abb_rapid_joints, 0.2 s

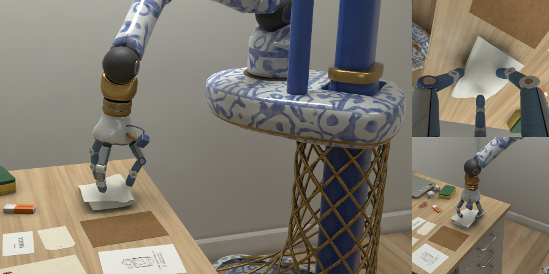R joints -60 65 32 71 -43 51 60, 204 585 801, 8 7 -99, 74 66 11, 66, tips 0 -41 147, 35 20 147, -35 20 147. Torso joints 538. Camera -562 1726 1362, 41 -86 -32, -90 -44 2
MoveAbsJ [-60.3,64.6,31.7,70.6,-42.7,51.0,60.3], vmax, fine, tool0;
g_MoveTo 65.9;
Set_thumb [0.0,-41.5,146.8];
Set_index [35.2,20.4,146.7];
Set_middle [-35.2,20.4,146.8];
Set_torso [538.2];

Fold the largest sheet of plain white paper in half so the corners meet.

MoveAbsJ [-60.5,65.2,31.6,68.9,-42.8,51.5,59.5], vmax, fine, tool0;
g_MoveTo 74.8;
Set_thumb [0.0,-45.2,146.8];
Set_index [39.0,22.3,146.7];
Set_middle [-39.0,22.3,146.8];
